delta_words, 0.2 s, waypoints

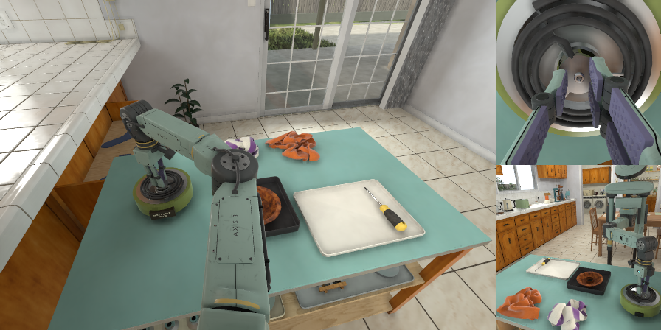R -306 542 572, 0 100 0, -31 0 -95, 21. Base. Head -22 40. Camera 642, 0 64 77, 100 0 0

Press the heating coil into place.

R down 2 B500500500
